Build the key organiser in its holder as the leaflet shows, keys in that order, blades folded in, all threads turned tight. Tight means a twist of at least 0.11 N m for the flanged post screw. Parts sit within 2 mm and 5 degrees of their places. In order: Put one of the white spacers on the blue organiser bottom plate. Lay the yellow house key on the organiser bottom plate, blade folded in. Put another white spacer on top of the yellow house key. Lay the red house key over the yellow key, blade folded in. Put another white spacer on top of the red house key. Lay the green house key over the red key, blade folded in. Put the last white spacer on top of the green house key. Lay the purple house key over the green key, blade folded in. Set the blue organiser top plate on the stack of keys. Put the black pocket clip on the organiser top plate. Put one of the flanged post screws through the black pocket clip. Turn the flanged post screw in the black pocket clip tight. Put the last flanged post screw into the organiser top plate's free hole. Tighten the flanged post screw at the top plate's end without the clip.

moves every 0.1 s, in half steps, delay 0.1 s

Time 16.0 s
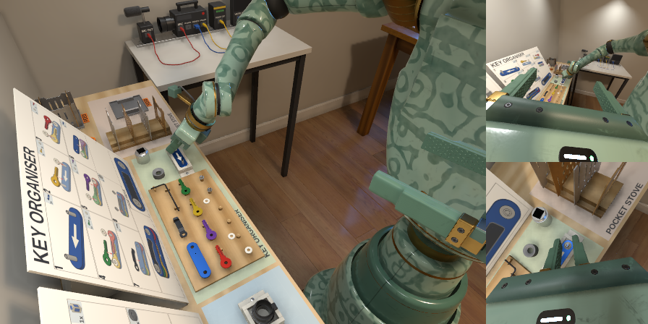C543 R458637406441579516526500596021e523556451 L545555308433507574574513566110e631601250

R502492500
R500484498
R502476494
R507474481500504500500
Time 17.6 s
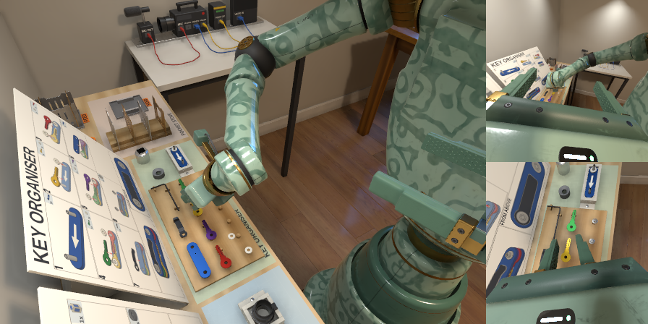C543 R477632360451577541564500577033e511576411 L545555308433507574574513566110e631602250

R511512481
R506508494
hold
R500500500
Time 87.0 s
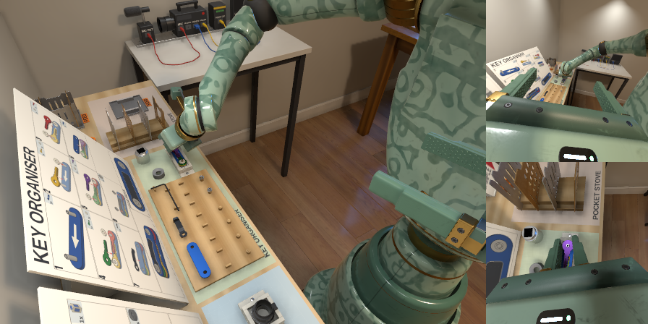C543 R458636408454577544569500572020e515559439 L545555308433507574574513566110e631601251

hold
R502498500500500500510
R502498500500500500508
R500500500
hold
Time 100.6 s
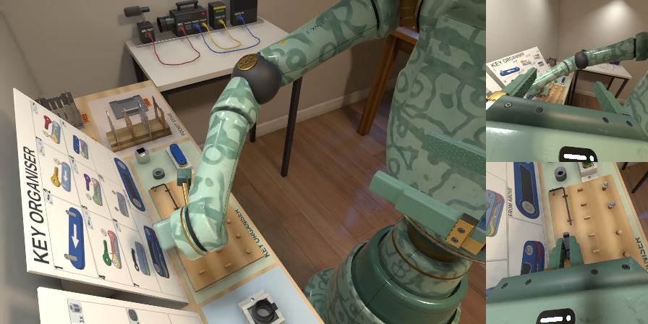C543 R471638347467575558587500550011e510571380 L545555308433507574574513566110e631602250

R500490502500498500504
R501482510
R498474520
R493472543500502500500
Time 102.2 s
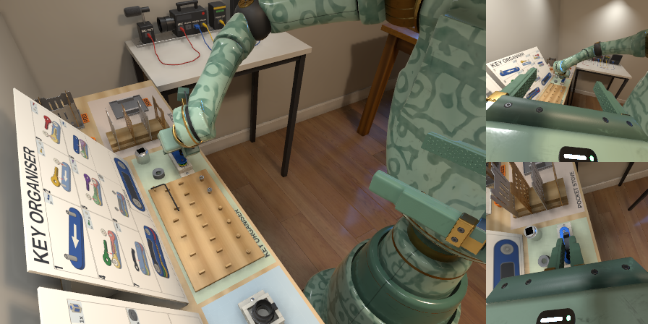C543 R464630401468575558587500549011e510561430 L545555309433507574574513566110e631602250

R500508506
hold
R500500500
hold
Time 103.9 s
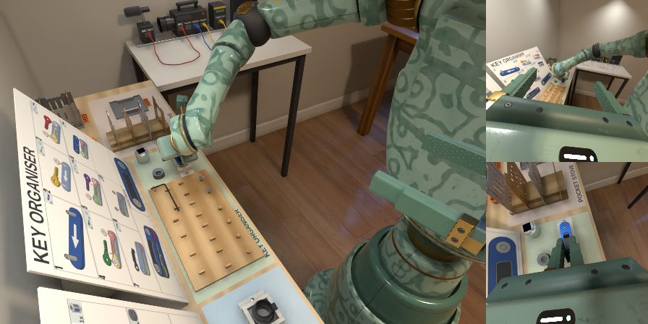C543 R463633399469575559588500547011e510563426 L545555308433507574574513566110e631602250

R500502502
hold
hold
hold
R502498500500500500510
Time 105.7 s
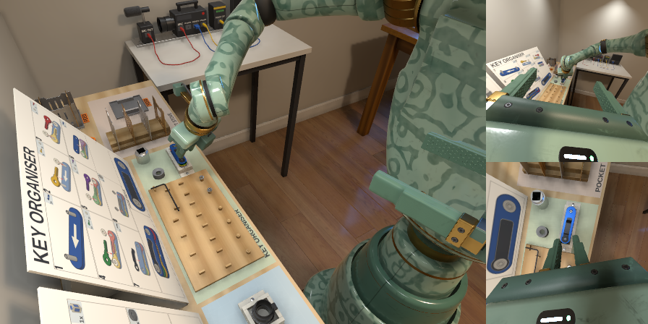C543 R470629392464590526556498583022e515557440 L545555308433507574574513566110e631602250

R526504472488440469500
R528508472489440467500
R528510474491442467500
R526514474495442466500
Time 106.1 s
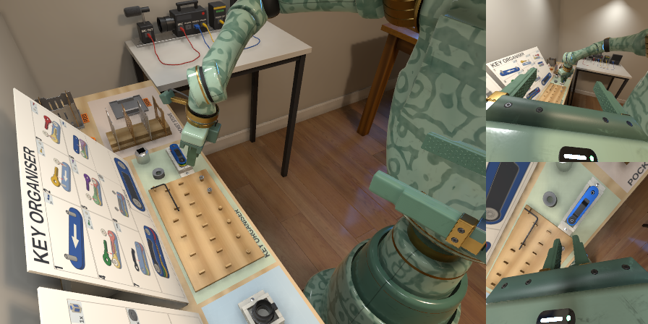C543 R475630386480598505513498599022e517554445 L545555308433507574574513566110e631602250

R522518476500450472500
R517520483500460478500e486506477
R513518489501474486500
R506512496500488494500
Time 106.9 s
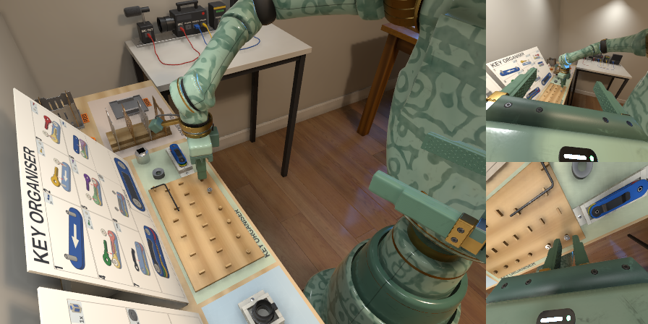C543 R480635381500600500476500597022e515556440 L545555308433507574574513566110e631601250

hold
R500504500500500500488
R498510500
R498512500
R500514500
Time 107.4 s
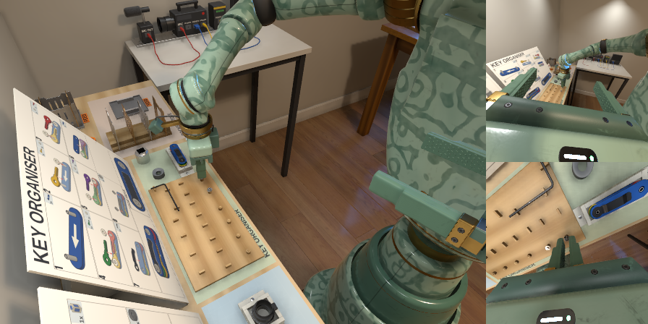C543 R480637381500600500476500597010e515557440 L545555308433507574574513566110e631601250

R500510500
R500506500
hold
hold
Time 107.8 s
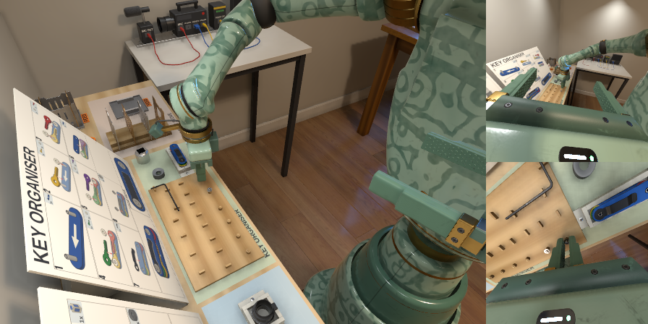C543 R480639381500600500476500597010e514558439 L545555308433507574574513566110e631601250

R500500502500500500490
hold
hold
hold
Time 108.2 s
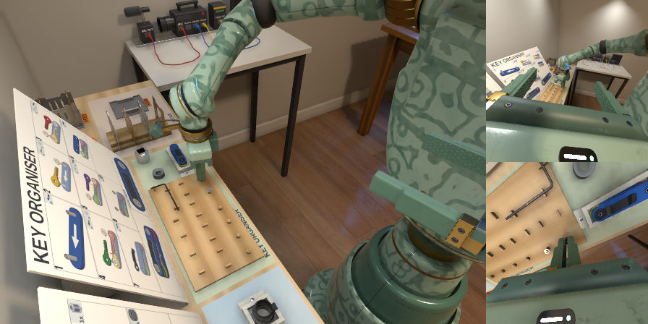C543 R480639381500600500476500597006e514558439 L545555308433507574574513566110e631601251

hold
R502498500
R502494500
R500484500
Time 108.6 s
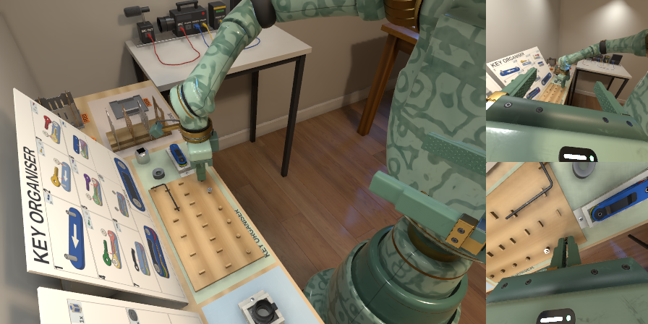C543 R480639381500600500476500597006e514558440 L545555308433507574574513566110e631601250

R498474502
R495468510
R488470521
R477478538
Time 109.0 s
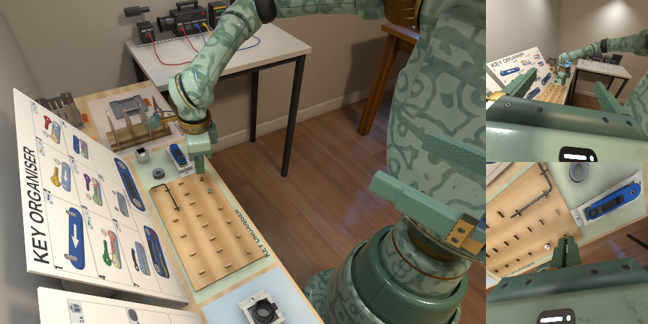C543 R479633383500600500476500597006e515555441 L545555308433507574574513566110e631601250

R470486548
R472496548
R479504536
R488506521
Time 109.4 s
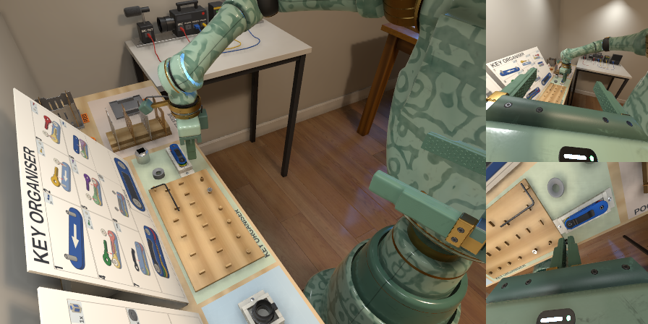C543 R473631392500600500476500597006e517553445 L545555309433507574574513566110e631601250

R495504508
R498502502
hold
hold
R498502498
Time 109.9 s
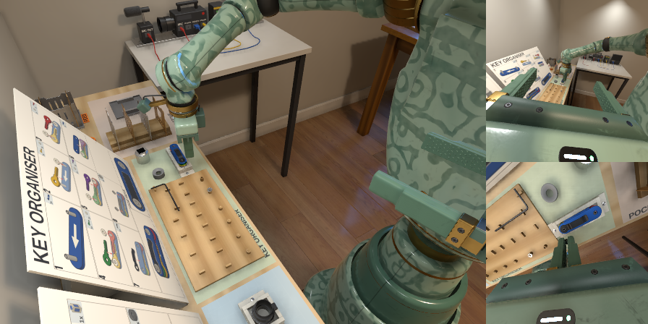C543 R472632394500600500476500597006e517553445 L545555308433507574574513566110e631601250

R492502497
R486502495
R482504495
R484504495
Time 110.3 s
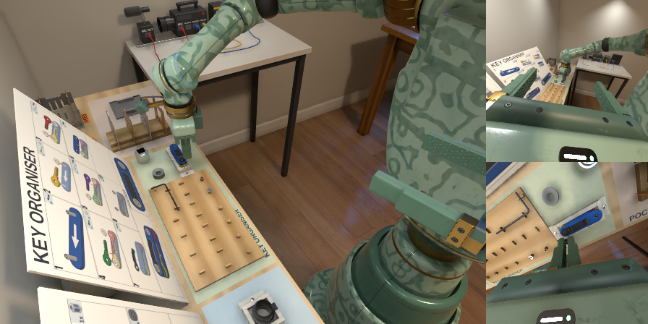C543 R470633393500600500476500597006e516554444 L545555308433507574574513566110e631601250

R490504497
R496504498
R498504500
R500506500
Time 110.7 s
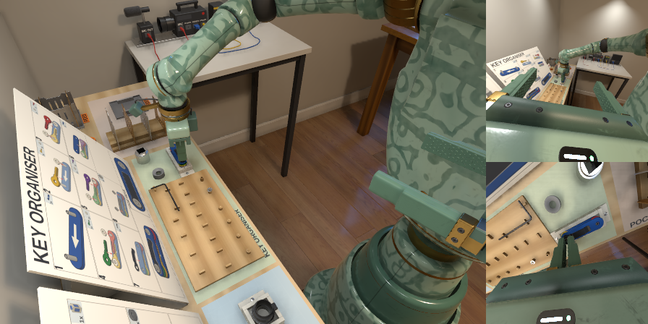C543 R467634393500600500476500597006e515555442 L545555308433507574574513566110e631601250

R500508500
hold
hold
R500506500
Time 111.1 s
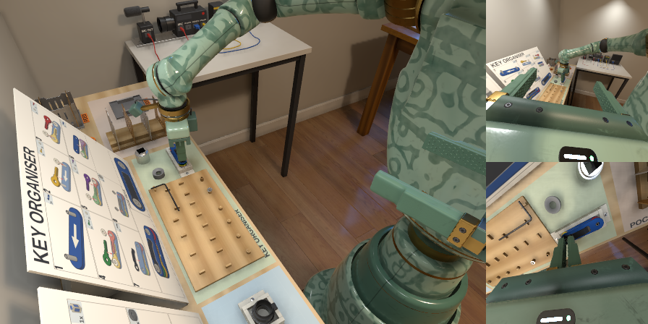C543 R467634393500600500476500597006e515555442 L545555308433507574574513566110e631601251

R498502500
hold
R498502500
hold
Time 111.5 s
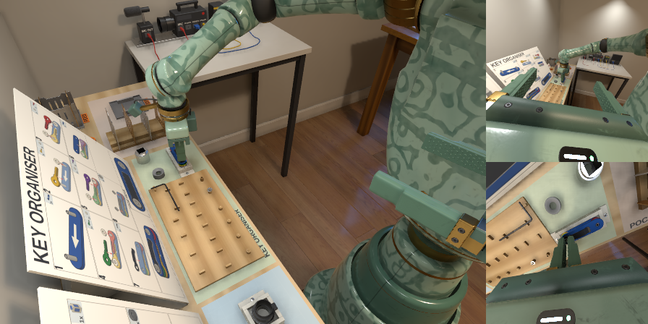C543 R467634393500600500476500597006e515555441 L545555308433507574574513566110e631601251

R502502502
hold
R504500500
R502500498
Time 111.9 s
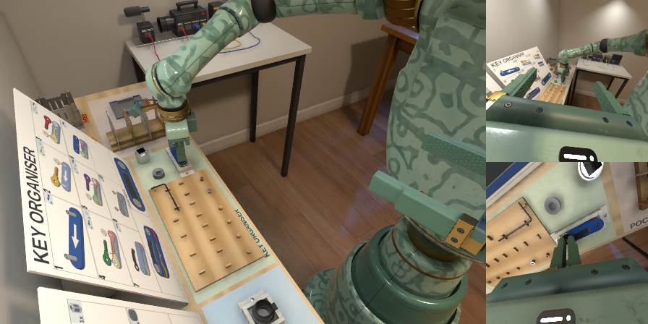C543 R467634393500600500476500597006e515555442 L545555308433507574574513566110e631601250

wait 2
R500498500
hold
R500500502
R500502502
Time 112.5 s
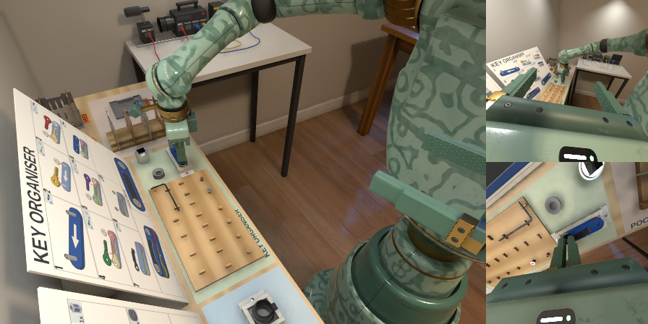C543 R467634392500600500476500597006e515555441 L545555308433507574574513566110e631601250

hold
hold
hold
R502500500500544500500
R502500500500588500500
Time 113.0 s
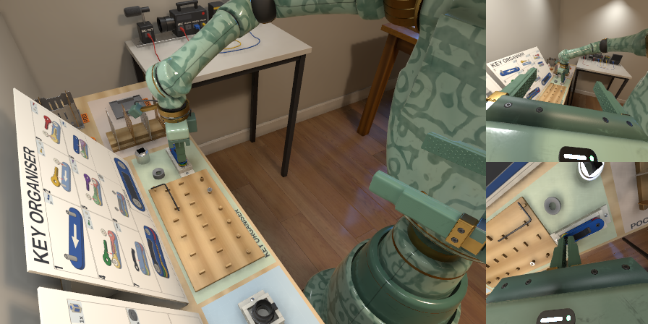C543 R467634393500600500476500597006e515555441 L545555308433507574574513566110e631601250

R500500500500602500500
R500502500500602500500
R500502502500604500500e498492500
R500502502498604500500
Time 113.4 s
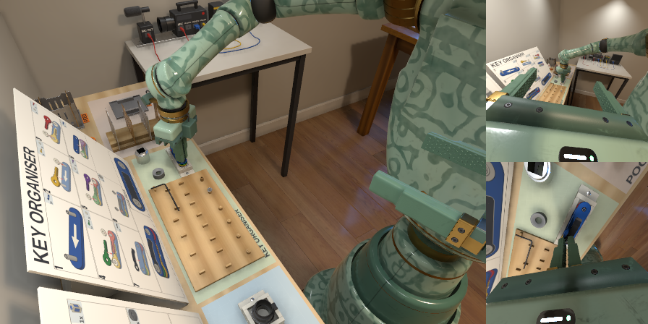C543 R467635393500600500545500589006e515555441 L545555308433507574574513566110e631601250

R500502500500604500500
R502502500500604500500
R502502500500602500500
R502502502500604500500
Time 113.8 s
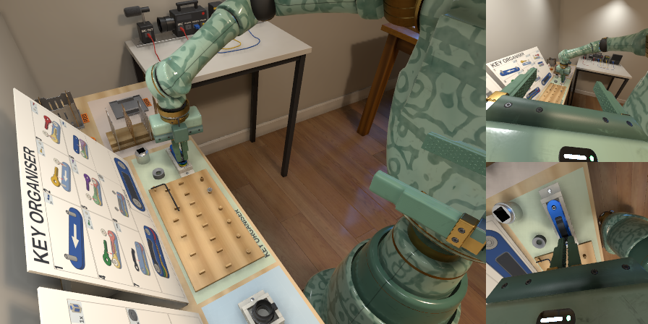C543 R467635393500600500595500531006e514554441 L545555308433507574574513566110e631601250

R500502500500604500500
R500502500500604500500
R500502500500602500500e496494496
R500502500500602500500
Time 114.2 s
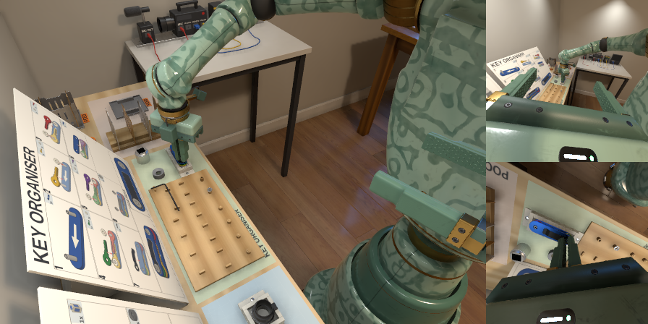C543 R467635393500600500589500454006e514554441 L545555308433507574574513566110e631601250

R500502500500604500500
R502502500500604500500
R500502500500602502500
R500502500500596500500
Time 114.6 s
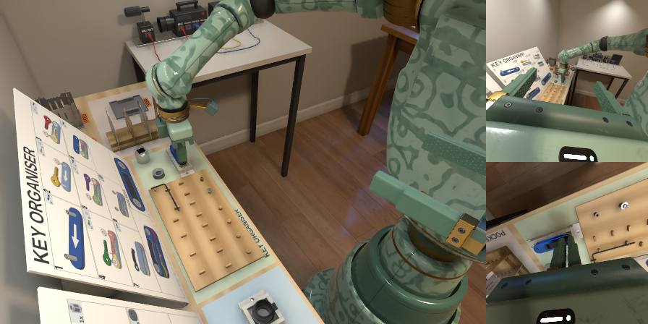C543 R467635393500600500530500404006e514553441 L545555308433507574574513566110e631601250

R500502502498560500500
R500502502500520500500
hold
hold
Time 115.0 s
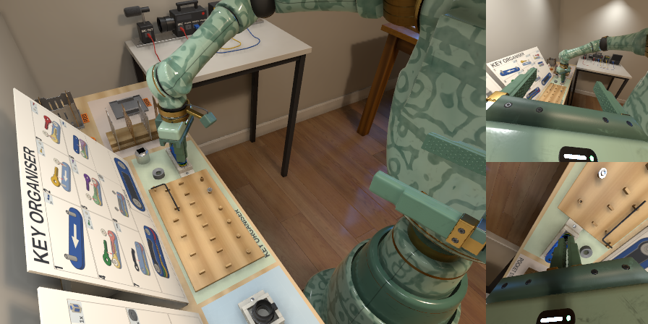C543 R467635393500600500484500401006e514552441 L545555308433507574574513566110e631601250

R502500500
R502500500500500500510
R500500500500500500504
hold
R500498500
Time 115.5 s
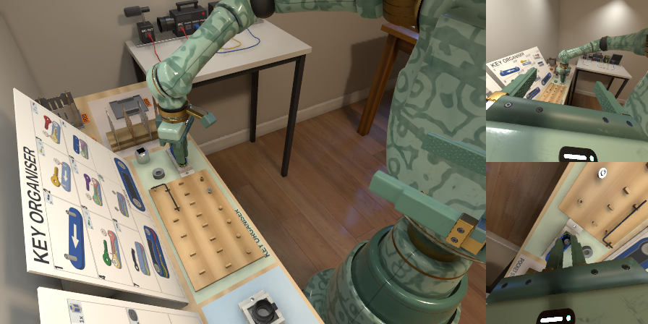C543 R467635393500600500483500401016e514552441 L545555308433507574574513566110e631601250

R502498500500492500500
R500496500500454500500
R500496500500416500500e500494502
R500496500500400500500
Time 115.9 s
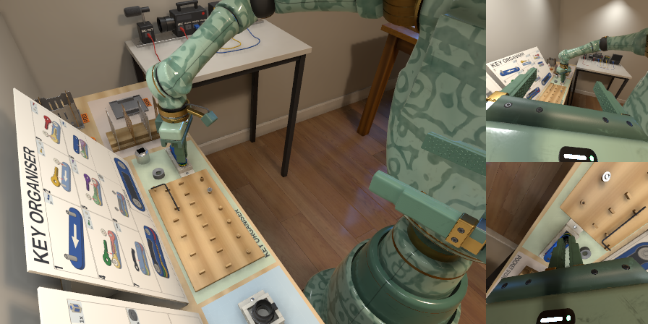C543 R467634393500600500498500400009e514552441 L545555308433507574574513566110e631601250

R500496500500396500500
R500498500500394500500
R502500502500394500500
R502500500500396500500
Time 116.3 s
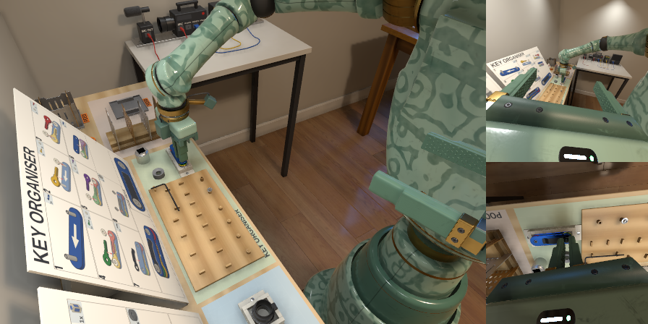C543 R467634393500600500569500428009e514552441 L545555308433507574574513566110e631602250

R500500500500396500500
R500498500500396500500
R500498500502396500500
R500500500502396502500e500498500
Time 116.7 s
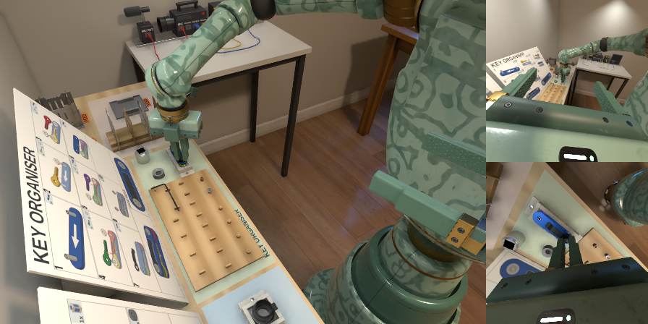C543 R467634393501600499600499499009e514554441 L545555308433507574574513566110e631602250

R500500500500396500500
R500498502500396500500
R502500502500396500500
R502500500500396500500
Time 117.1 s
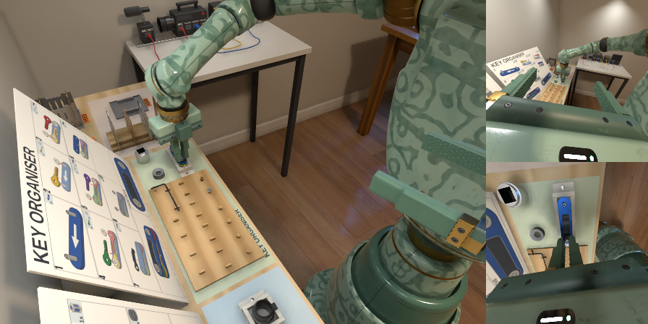C543 R467634393500600500571500570009e515554441 L545555308433507574574513566110e631601250

R500498500500396500500
R500498500500396500500
R500498500500396500500
R500500500500396500500e500498500
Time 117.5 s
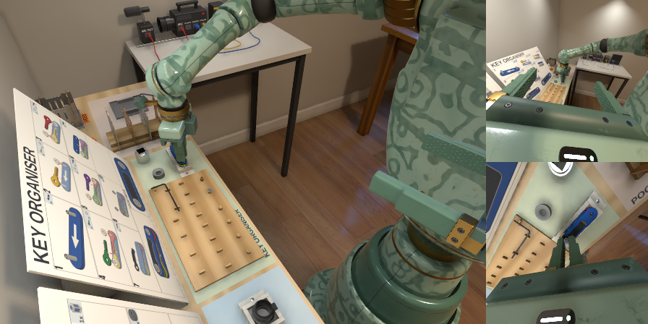C543 R467634393500600500500500600009e515555442 L545555308433507574574513566110e631601250

R500502500500396500500
R500500502500396500500
R502500502500402500500
R502498500500440500500
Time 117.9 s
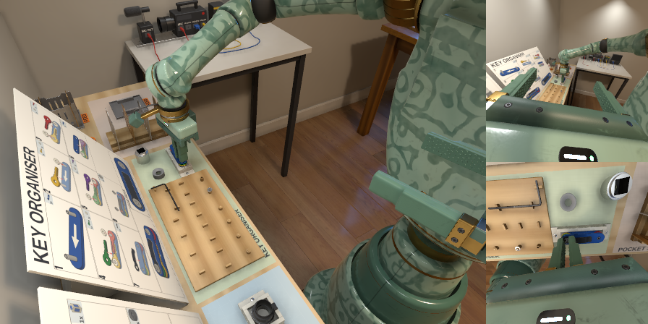C543 R467634393500600500429500570009e515555442 L545555308433507574574513566110e631601250

R500498500500478500500
hold
R500500500500502500497
hold
